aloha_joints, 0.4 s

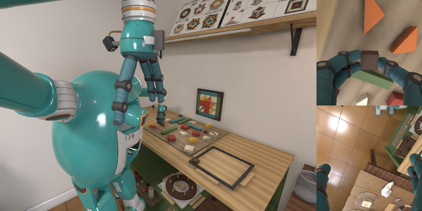R joints 122 84 -71 112 127 -108 -29, 327 -250 451, 0 0 -100, 0 100 0, 126, tips 0 -75 146, 12 74 147, -12 74 147. L joints -51 45 47 134 -111 92 81, 66 513 75, 0 0 -100, 6 100 0, 25, tips 0 22 145, 12 -20 146, -12 -20 147. Torso joints 482. Base. Camera 472 -506 534, -38 88 -28, 92 39 0
[-0.898, 0.783, 0.814, 2.332, -1.935, 1.609, 1.411, 0.20, 0.000, 0.022, 0.145, 0.012, -0.020, 0.146, -0.012, -0.020, 0.147, 2.134, 1.473, -1.245, 1.950, 2.225, -1.892, -0.499, 1.00, 0.000, -0.075, 0.146, 0.012, 0.074, 0.147, -0.012, 0.074, 0.147, 0.482, 0.000, 0.000, 0.000]

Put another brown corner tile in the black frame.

[-0.750, 0.943, 0.762, 2.220, -1.877, 1.652, 1.446, 0.08, 0.000, 0.012, 0.143, 0.012, -0.014, 0.144, -0.012, -0.013, 0.145, 2.134, 1.473, -1.245, 1.949, 2.224, -1.892, -0.500, 1.00, 0.000, -0.075, 0.146, 0.012, 0.074, 0.147, -0.012, 0.074, 0.147, 0.482, 0.000, 0.000, 0.000]
